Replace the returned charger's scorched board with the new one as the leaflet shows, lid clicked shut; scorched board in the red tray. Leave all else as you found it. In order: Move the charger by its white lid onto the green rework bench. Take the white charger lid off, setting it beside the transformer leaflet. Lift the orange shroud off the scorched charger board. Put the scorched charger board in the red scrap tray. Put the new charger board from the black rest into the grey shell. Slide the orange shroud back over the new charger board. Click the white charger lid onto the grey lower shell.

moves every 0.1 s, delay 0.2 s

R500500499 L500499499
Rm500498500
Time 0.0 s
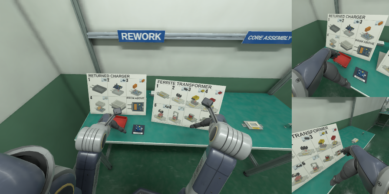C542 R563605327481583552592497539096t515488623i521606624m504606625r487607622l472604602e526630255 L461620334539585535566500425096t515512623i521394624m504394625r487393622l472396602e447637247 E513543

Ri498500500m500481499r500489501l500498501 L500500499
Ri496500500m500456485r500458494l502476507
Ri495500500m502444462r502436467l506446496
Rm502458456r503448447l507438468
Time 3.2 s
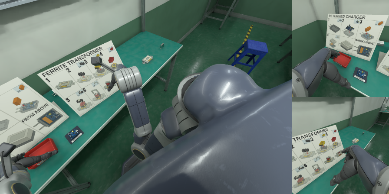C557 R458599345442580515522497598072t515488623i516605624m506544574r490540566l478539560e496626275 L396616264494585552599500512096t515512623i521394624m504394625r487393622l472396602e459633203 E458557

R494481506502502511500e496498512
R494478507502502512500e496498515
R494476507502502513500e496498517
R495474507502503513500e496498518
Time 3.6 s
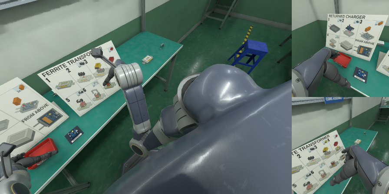C557 R455591348431570519525499597072t515488623i516605624m506544574r490540566l478539560e494626280 L396616264494585552599500512096t515512623i521394624m504394625r487393622l472396602e459633203 E458557

R495472507502503514500e497498520
R495471507502502515500e499498523
R496470506502501515500e501498524
R497469506502501515500e503497526
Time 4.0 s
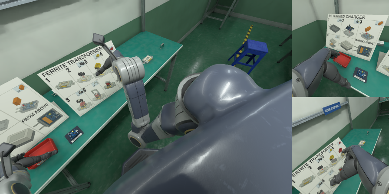C557 R451579352419554524529502596072t515488623i516605624m506544574r490540566l478539560e492624289 L396616264494585552599500512096t515512623i521394624m504394625r487393622l472396602e459633203 E458557

R498469505503501515500e505497527
R499470503503500515500e507497528
R500471502502500514500e510496530
R500474502502499513500e513495530
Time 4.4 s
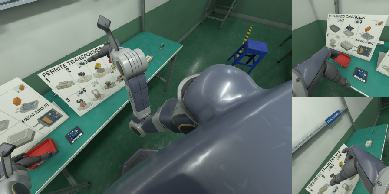C557 R449564354410533526530505595072t515488623i516605624m506544574r490540566l478539560e494623301 L396616264494585552599500512096t515512623i521394624m504394625r487393622l472396602e459633203 E458557

R500477501501498512500e517495530
R500481500500498511500e520495530
R500485499500498509500e523494529
R499490499499497507500e525493528
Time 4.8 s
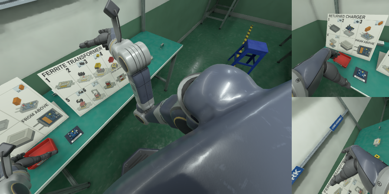C557 R448552355404513525527510596072t515488623i516605624m506544574r490540566l478539560e501620315 L396616264494585552599500512096t515512623i521394624m504394625r487393622l472396602e459633203 E458557

R497495500497496505500e528491528
R494501502494495503500e531488529
R492506505492494501500e533485529
R492509507492494498500e535482529
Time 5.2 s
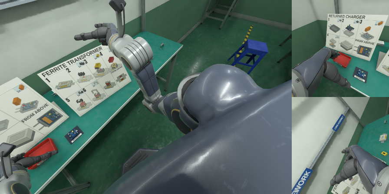C557 R447549355402507521521515597072t515488623i516605624m506544574r490540566l478539560e513616328 L396616264494585552599500512096t515512623i521394624m504394625r487393622l472396602e459633203 E458557

R493507507496492496500e539478528
R493503506504490493500e543474525
R493500505511489490500e545469523
R495500505514488489500e548466519
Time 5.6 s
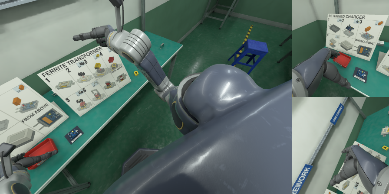C557 R443553358401512509512522597072t515488623i516605624m506544574r490540566l478539560e530606340 L396616264494585552599500512096t515512623i521394624m504394625r487393622l472396602e459633203 E458557

R499505506514488489500e550465512
R504511509512489489500e550465505
R510515513509492489500e548464500
R515517517506494490500e546464495
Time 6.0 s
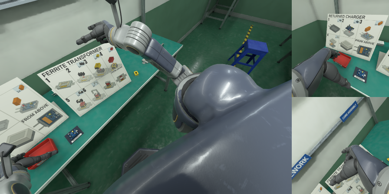C557 R441556361404527496497503600072t515488623i516605624m506544574r490540566l478539560e552591345 L396616264494585552599500512096t515512623i521394624m504394625r487393622l472396602e459633202 E458557

R519519519504496491500e544466490
R524520520502498492500e540467486
R528519521501500493500e536468483
R530518522500502495500e532471481
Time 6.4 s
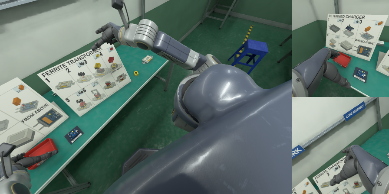C557 R448565369409542492489496599072t515488623i516605624m506544574r490540566l478539560e571576341 L395616264494585552599500512096t515512623i521394624m504394625r487393622l472396602e459633202 E458557

R531517521499503496500e526472481
R532514520499504496500e523474481
R531512518499504497500e518477482
R530510516499505498500e516480483
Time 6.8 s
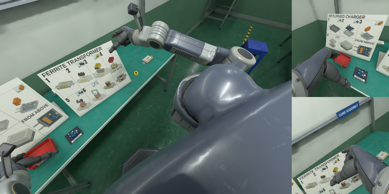C557 R464574380413549495493498600072t515488623i516605624m506544574r490540566l478539560e583564332 L395616264494585552599500512096t515512623i521394624m504394625r487393622l472396602e458633202 E458557

R528508513499505499500e512483484
R524507511499504499500e510484486
R520505509500504499500e507487489
R515503506500503499500e505493492
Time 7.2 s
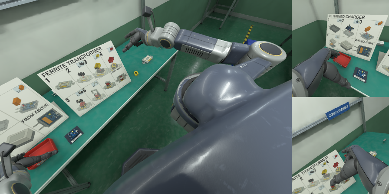C557 R475578387414550499499500600072t515488623i516605624m506544574r490540566l478539560e590556325 L395616264494585551599500512096t515512623i521394624m504394625r487393622l472396602e458633203 E458557

R510501503e504494494
R506501500500501500500e501496497
Re499500500
hold
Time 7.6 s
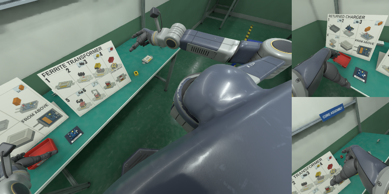C557 R481580390414551503503500600072t515488623i516605624m506544574r490540566l478539560e591553322 L395616264494585551599500512096t515512623i521394624m504394625r487393622l472396602e458633203 E458557

hold
hold
hold
hold
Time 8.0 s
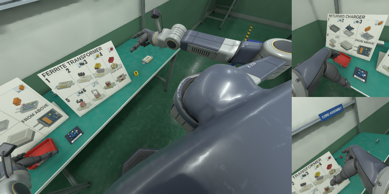C557 R481580390414551503503500600072t515488623i516605624m506544574r490540566l478539560e591554322 L395617264494586551599500512096t515512623i521394624m504394625r487393622l472396602e459633202 E458557

R500498497
hold
R500498498
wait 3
Re499493500
Re498486500
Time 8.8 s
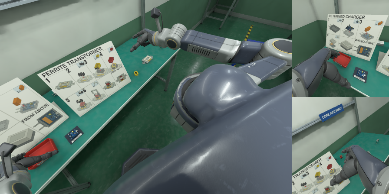C557 R481580390414551503503500600072t515488623i516605624m506544574r490540566l478539560e592554322 L395617264494585551599500512096t515512623i521394624m504394625r487393622l472396602e459633202 E458557

hold
hold
hold
hold
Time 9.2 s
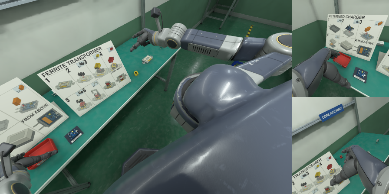C557 R481580390414551503503500600072t515488623i516605624m506544574r490540566l478539560e591550322 L395616264494585552599500512096t515512623i521394624m504394625r487393622l472396602e458633203 E458557

B500499501
B500495506
B499488512
B499482518
B499476524
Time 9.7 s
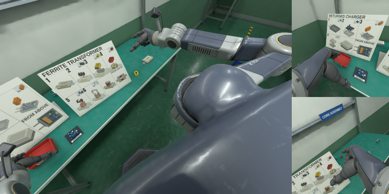C557 R481579390414551503503500600072t515488623i516605624m506544574r490540566l478539560e592550323 L396616264494585552599500512096t515512623i521394624m504394625r487393622l472396602e460633203 E458557

B500471530
B500466535
B499461540
B499456546
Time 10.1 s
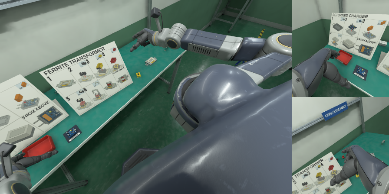C557 R481579390414551503503500600072t515488623i516605624m506544574r490540566l478539560e591550325 L395616264494585552599500512096t515512623i521394624m504394625r487393622l472396602e460633204 E458557

B500451550
B500447554
B500444557
B500441560
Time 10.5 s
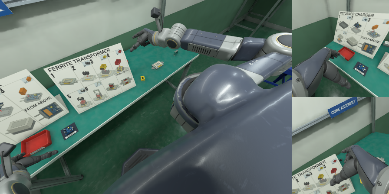C557 R481579390414551503503500600072t515488623i516605624m506544574r490540566l478539560e592550326 L395616264494585552599500512096t515512623i521394624m504394625r487393622l472396602e462633204 E458557

B501439563
B501437566
B501435567
B500434567
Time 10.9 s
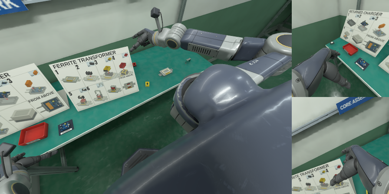C557 R481579390414551503503500600072t515488623i516605624m506544574r490540566l478539560e591550327 L395616264494585552599500512096t515512623i521394624m504394625r487393622l472396602e462633204 E458557

B500434568
B501434568
B501435567
B501436565
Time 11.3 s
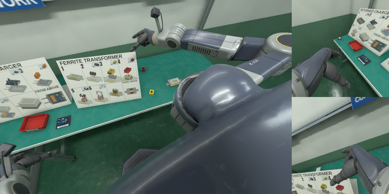C557 R481579390414551503503500600072t515488623i516605624m506544574r490540566l478539560e591550327 L395616264493585552599500512096t515512623i521394624m504394625r487393622l472396602e461633204 E458557

B501438564
B500441562
B500444558
B500446554
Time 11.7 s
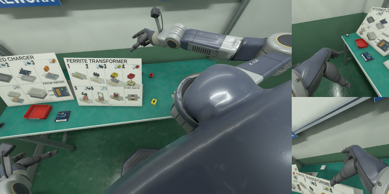C557 R481580390414551503503500600072t515488623i516605624m506544574r490540566l478539560e591550326 L395616264493585552599500512096t515512623i521394624m504394625r487393622l472396602e461633203 E458557

B500450551
B500455547
B499460542
B499465537
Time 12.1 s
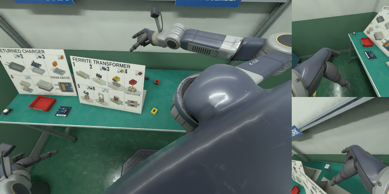C557 R481580390414551503503500600072t515488623i516605624m506544574r490540566l478539560e591550324 L395616264493585551599500512096t515512623i521394624m504394625r487393622l472396602e460633203 E458557

B499470531
B500475525
B500481519
B499487514
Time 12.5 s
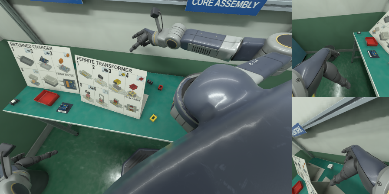C557 R481580389414551503503500600072t515488623i516605624m506544574r490540566l478539560e591550323 L395616264494585552599500512096t515512623i521394624m504394625r487393622l472396602e459633203 E458557

B499493508
hold
hold
hold
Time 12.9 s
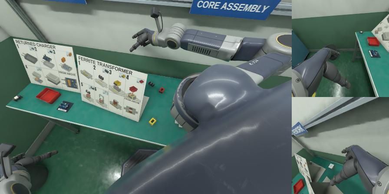C557 R481580389414551503503500600072t515488623i516605624m506544574r490540566l478539560e591550321 L395616264493585552599500512096t515512623i521394624m504394625r487393622l472396602e458633202 E458557

hold
hold
hold
hold
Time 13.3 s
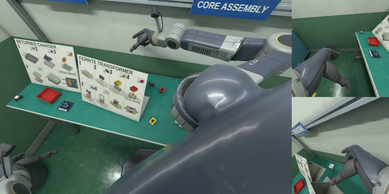C557 R481580390414551503503500600072t515488623i516605624m506544574r490540566l478539560e591550322 L395616264494585551599500512096t515512623i521394624m504394625r487393622l472396602e458633203 E458557

hold
hold
R500502499 L500502499e500503500
R500507499e500508500 L500507499e500508500
R500512498e500513500 L500513499e499514500
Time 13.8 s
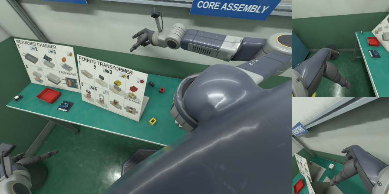C557 R481580390414551503503500600072t515488623i516605624m506544574r490540566l478539560e591550322 L395616264494585552599500512096t515512623i521394624m504394625r487393622l472396602e458633203 E458557

R500517498e500518500 L500518499e500518500
R500521499e500523500 L500522498e503519497
R500524499e500526501 L500525498e506519495
R500523498e500524501 L500524499e504519496
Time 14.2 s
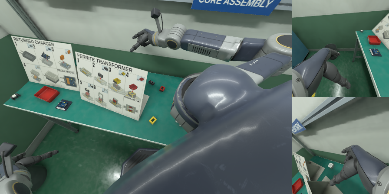C557 R481580390414551503503500600072t515488623i516605624m506544574r490540566l478539560e591552322 L395617264494586551599500512096t515512623i521394624m504394625r487393622l472396602e459634202 E458557

R500520498e500521500 L500521499e501520499
R500519498e500520500 L500519499e500520500
R500518499e500519500 L500518498e499520501
R500518499e500519501 L500519499e499520501
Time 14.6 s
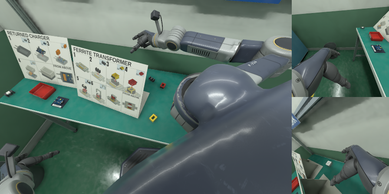C557 R481582390414551503503500600072t515488623i516605624m506544574r490540566l478539560e591553322 L395618264494585552599500512096t515512623i521394624m504394625r487393622l472396602e460634200 E458557

R500517499e500519500 L500519499e498520502
R499518498e500519500 L500519499e499521501
R500520498e500520500 L500520499e500520500
R500520498e500520500 L500520498e500520500
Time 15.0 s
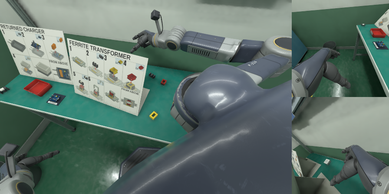C557 R481581390414551503503500600072t515488623i516605624m506544574r490540566l478539560e591551322 L395618264494585551599500512096t515512623i521394624m504394625r487393622l472396602e460633201 E458557

R500519499e500520500 L500519498e499521501
R500519499e500520501 L500520499e499521501
R500519499e500520500 L499520499e499521501
R500519499e500520500 L500520499e499520500
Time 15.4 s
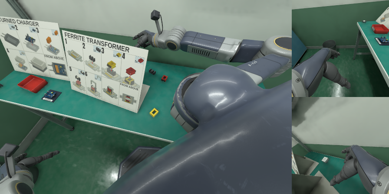C557 R481581390414551503503500600072t515488623i516605624m506544574r490540566l478539560e591551322 L395618264494585552599500512096t515512623i521394624m504394625r487393622l472396602e460633201 E458557

R500518498e500520500 L500519499e500520500
R500517498e500519500 L500518499e499520501
R500514499e499515500 L500515499e495521505
R500509499e499509500 L500509499e494517507
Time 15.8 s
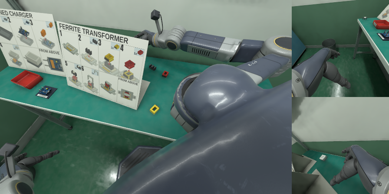C557 R481581390414551503503500600072t515488623i516605624m506544574r490540566l478539560e591552322 L395618264494585552599500512096t515512623i521394624m504394625r487393622l472396602e460634201 E458557

Le496508504
L500501498
hold
hold
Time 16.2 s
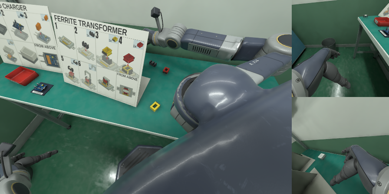C557 R481579390414551503503500600072t515488623i516605624m506544574r490540566l478539560e591550321 L395616264493585552599500512096t515512623i521394624m504394625r487393622l472396602e458633203 E458557

hold
R494500501t500504501i500496501
R488501503500501499500t500512501i499489501
R479503506500501498500t500511501i500488501
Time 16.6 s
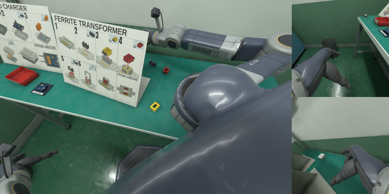C557 R481580390414551503503500600072t515488623i516605624m506544574r490540566l478539560e591550323 L395616264494585552599500512096t515512623i521394624m504394625r487393622l472396602e458633202 E458557

R472504509500501497500t500513500i500486500
R468504511500502497500t500512500i500488500e473508531
R466503511500502497500t500506501i500494501e471506530
R467503510500501497500t501518499i501482499m500500498r500500498l501500498e470503527
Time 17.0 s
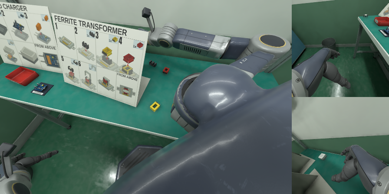C557 R471581394416554504504500600049t515502624i515589625m506544574r490540566l478539560e582555334 L395616264494586551599500512096t515512623i521394624m504394625r487393622l472396602e458633202 E458557

R470503510500502497500t500504500i500496500m501500500r500499500l501500500e472502523
R477503507t500514498i501486498m500500498r500500498l500500498e477502517
R485501504t499495500i499508500m500500501r500500501l500500501e485501510
R494500501e493502505 L500500499e500500501
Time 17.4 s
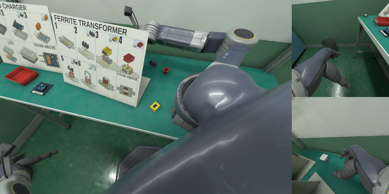C557 R457583399418557505507500600030t516515624i516577625m506544573r490540565l479539559e570555344 L396616264494585551599500512096t515512623i521394624m504394625r487393622l472396602e459633202 E458557

Re499502501
R500499499
hold
R499500499500500499500
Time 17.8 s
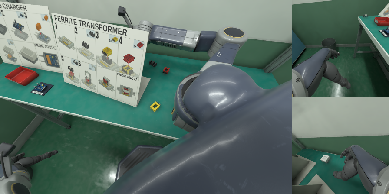C557 R454584400418557506507500600037t515511624i515583625m506544574r490540566l479539560e568556345 L395616264494585551599500512096t515512623i521394624m504394625r487393622l472396602e459633202 E458557

R494501501
R488503505500501499500
R479507510500501498500
R471510513500501497500e467502516
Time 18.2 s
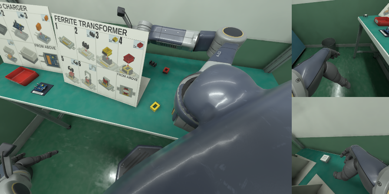C557 R452585401419558506507500600038t515511624i515583625m506544574r490540566l479539560e565556347 L395616264494585551599500512096t515512623i521394624m504394625r487393622l472396602e459633202 E458557

R466511515500502497500e462500516
R465510515500502497500
R465511515500502496500
R466511515500502496500
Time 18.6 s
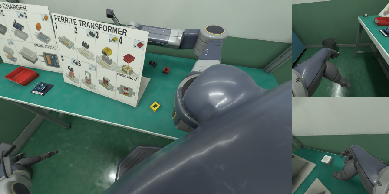C557 R437590408422562507509501600038t515511624i515583625m506544574r490540566l479539560e550557353 L395616264494585551599500512096t515512623i521394624m504394625r487393622l472396602e458633203 E458557

R466511515500502497500e458502506
R468510514500502498500e459501504
R476507511501502498500
R486505507
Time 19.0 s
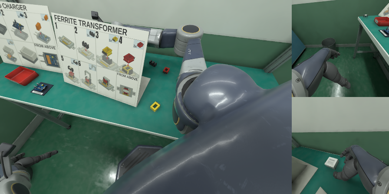C557 R422595415425566508512501599038t515511624i515583625m506544574r490540566l479539560e531559356 L396616264494585551599500512096t515512623i521394624m504394625r487393622l472396602e459633202 E458557

R494501503500501499500
hold
hold
hold
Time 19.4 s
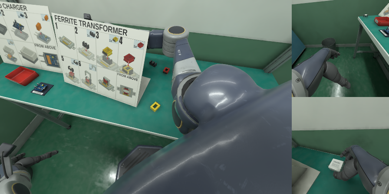C557 R418597417427567509513500599038t515511624i515583625m506544574r490540566l479539560e525559356 L396616264494585551599500512096t515512623i521394624m504394625r487393622l472396602e459633202 E458557

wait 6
R500500500
hold
hold
hold
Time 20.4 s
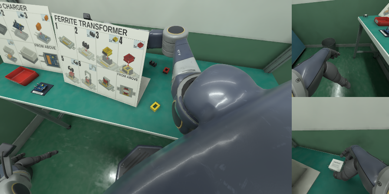C557 R418597417427567510513500599038t515511624i515583625m506544574r490540566l479539560e525559356 L396616264494585552599500512096t515512623i521394624m504394625r487393622l472396602e459633202 E458557

R499500499
R497502499
R494505499
R492508498
R493509498501500501500
R495508499
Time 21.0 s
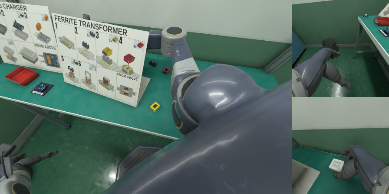C557 R416600417427567510513500599038t515511624i515583625m506544574r490540566l479539560e523561356 L396616264494585552599500512096t515512623i521394624m504394625r487393622l472396602e459633202 E458557

R497505499
R499503499
hold
hold
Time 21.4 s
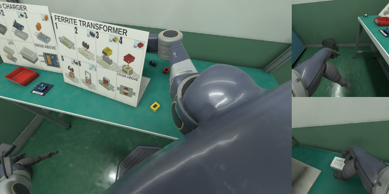C557 R414603417426567510513500599038t515511624i515583625m506544574r490540566l479539560e521563356 L396616264494585552599500512096t515512623i521394624m504394625r487393622l472396602e459633202 E458557

Rt500506500i500495500
Rt500514500i500487500
Ri500491500
Rt501504500i501496500m500500499l500500499
